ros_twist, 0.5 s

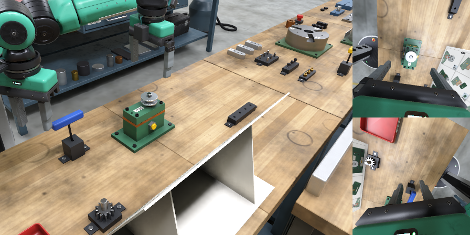R 498 152 174, 0 -1 -100, -64 -76 1, 45. L 427 458 219, 0 0 -100, 95 32 0, 110. Camera 1083 121 580, -68 45 -58, 50 86 7

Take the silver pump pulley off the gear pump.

right_twist: {linear: {x: -0.105, y: 0.139, z: -0.029}, angular: {x: -0.01, y: 0.01, z: -0.92}}
right_gripper: {position: 0.045}
left_twist: {linear: {x: 0.000, y: 0.000, z: 0.000}, angular: {x: 0.00, y: 0.00, z: 0.00}}
left_gripper: {position: 0.110}
